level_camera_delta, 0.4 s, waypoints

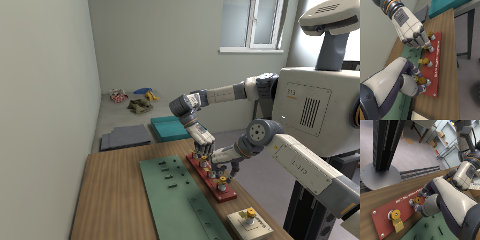R 97 393 642, 0 100 -1, 81 0 -58, 10, tips 15 29 124, 16 63 125, 7 44 65, -10 40 58, -22 40 52. L 146 392 511, 0 100 0, 81 0 -59, 11, tips 15 -28 124, 16 -66 125, 6 -43 73, -9 -40 63, -21 -39 58. Base. Camera 457, 0 35 94, 100 0 0

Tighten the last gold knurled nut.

R501501501500480500501t500499500i500501500m500500502r500500502l501500502 L499499499500478500499t500500500i500500500m500499502r500500503l500500501 B500500500
